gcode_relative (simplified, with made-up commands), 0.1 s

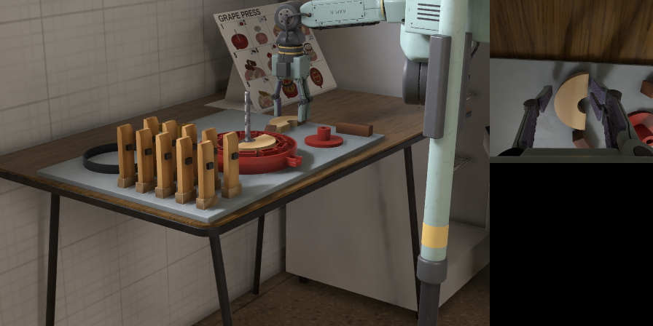R 773 -159 44, 0 0 -100, -97 -24 1, 66. Camera -679 1269 554, 72 -63 -30, -66 -75 -1

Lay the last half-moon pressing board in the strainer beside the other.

G91 G1 X0.0 Y0.0 Z0.0 A0.2 B-0.1 C0.2 S46.3
